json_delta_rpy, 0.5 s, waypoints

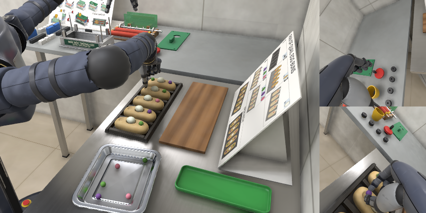R 524 0 57, 0 0 -100, 37 93 0, 1, tips 16 35 125, 16 58 126, 6 44 69, -10 42 61, -22 40 55. L 501 280 254, 0 0 -100, -100 0 0, 96, tips 15 12 123, 21 -106 124, 4 -106 125, -13 -107 122, -28 -104 102. Camera 291 -941 605, 24 79 -56, 96 -30 -1

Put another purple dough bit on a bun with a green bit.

{"right": {"position": {"x": -0.3, "y": 0.2, "z": -7.5}, "rotation": {"roll": 0.0, "pitch": -0.1, "yaw": 0.0}, "grip": 0.00, "thumb": {"thumb_x": 0.0, "thumb_y": 2.0, "thumb_z": -0.5}, "index": {"index_x": 0.5, "index_y": -2.0, "index_z": -0.5}, "middle": {"middle_x": -0.1, "middle_y": -0.3, "middle_z": 0.4}, "ring": {"ring_x": -0.1, "ring_y": 0.1, "ring_z": -0.3}, "little": {"little_x": 0.3, "little_y": 0.0, "little_z": 0.0}}, "left": {"position": {"x": -0.1, "y": 0.0, "z": 0.0}}}
